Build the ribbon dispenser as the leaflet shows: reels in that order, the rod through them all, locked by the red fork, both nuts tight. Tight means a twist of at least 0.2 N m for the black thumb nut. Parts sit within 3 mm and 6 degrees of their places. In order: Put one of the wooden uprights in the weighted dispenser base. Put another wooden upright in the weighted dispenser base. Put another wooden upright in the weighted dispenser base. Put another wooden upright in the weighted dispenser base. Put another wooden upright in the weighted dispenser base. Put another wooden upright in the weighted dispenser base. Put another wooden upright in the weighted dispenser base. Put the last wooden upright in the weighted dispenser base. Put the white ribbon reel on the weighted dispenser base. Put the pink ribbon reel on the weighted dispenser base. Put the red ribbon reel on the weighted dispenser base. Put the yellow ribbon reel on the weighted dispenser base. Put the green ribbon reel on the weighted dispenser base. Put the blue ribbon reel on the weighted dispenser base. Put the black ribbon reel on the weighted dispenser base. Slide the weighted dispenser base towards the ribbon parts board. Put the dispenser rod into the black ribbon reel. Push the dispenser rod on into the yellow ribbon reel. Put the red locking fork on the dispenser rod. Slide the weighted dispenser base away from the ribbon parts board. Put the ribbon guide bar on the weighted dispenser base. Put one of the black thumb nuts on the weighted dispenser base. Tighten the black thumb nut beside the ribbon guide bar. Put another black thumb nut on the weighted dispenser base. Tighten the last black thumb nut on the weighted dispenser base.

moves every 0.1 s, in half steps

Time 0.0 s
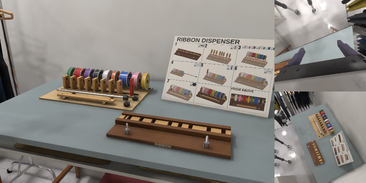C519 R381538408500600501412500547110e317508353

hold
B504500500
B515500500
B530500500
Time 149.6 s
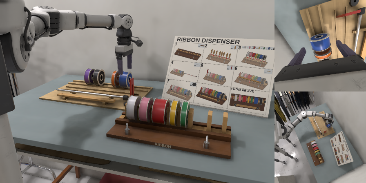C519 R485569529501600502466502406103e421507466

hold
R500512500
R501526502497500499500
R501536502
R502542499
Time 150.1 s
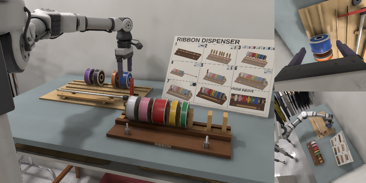C519 R485573530502600501466501406103e421509466

R502544499
R502542499
R500536500
R500528500
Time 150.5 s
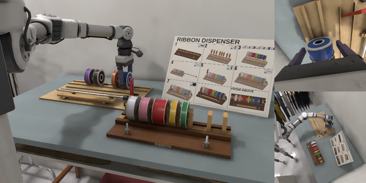C519 R486582530502600501466501406103e422514466

R500516500
R500506500
hold
R500500500500500500474
hold
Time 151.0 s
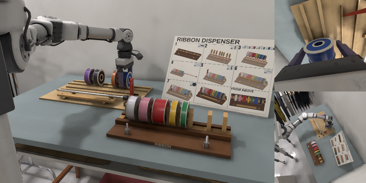C519 R486584530502600501466501406103e422515466

hold
hold
hold
hold
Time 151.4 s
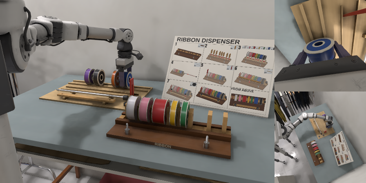C519 R486584530502600501466501406083e422515466

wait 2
R500490500
R500472500
R500444500
R500418500
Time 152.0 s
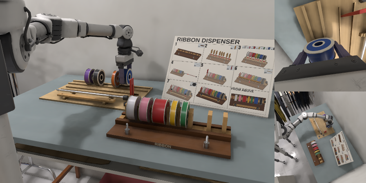C519 R486580530502600501466501406083e422512466

R506404490
R517404469
R530422445
R543452424
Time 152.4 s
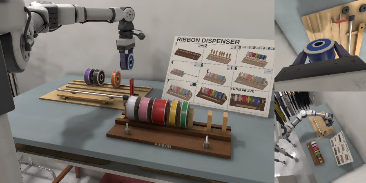C519 R489559523502600501466502406083e420501465

R550480411
R553494404
R553498401
R554498403
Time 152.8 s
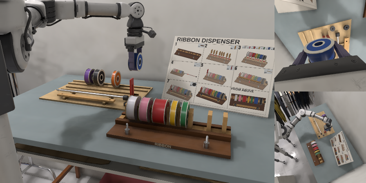C519 R500557503501600501466501406083e419497464

R554498403
R554500403
R554500403
R554500403
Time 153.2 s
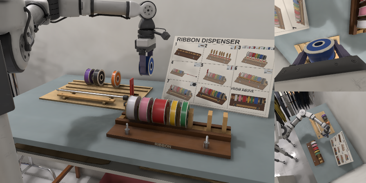C519 R512557482501600501466501406083e424494463

R554498403
R553498404
R553500404
R553500401
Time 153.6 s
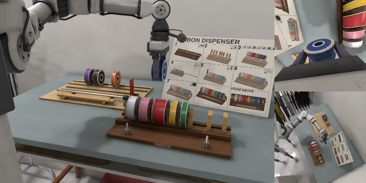C519 R523557462501600500466501406083e433492463

R553500401
R554498403
R554498403
R554500403
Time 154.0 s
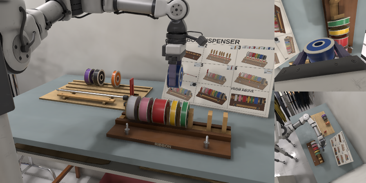C519 R535557440501600500466500406083e447491460

R553500404
R553500404
R549508413
R539524428
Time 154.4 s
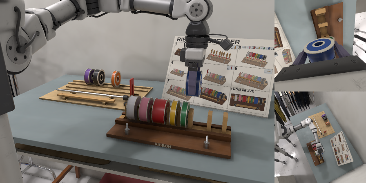C519 R546557420501600500466500406083e463490454

R525534453
R511534480
R502526496
R498516501500502500500
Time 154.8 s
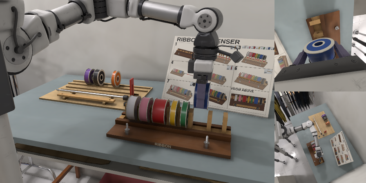C519 R549564414501600500466500406083e469494452

R498508501
hold
hold
R500500500
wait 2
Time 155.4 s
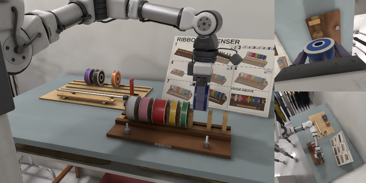C519 R549565414501600500465500406083e469494453

R501512502
R503524501500498500500
R503538501
R500544500
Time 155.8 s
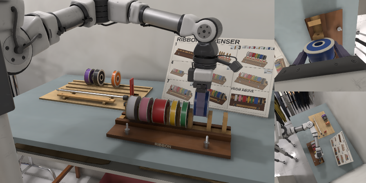C519 R550571415501600500466500406083e470496453

R500548500
R499546498
R500536500
R500524500
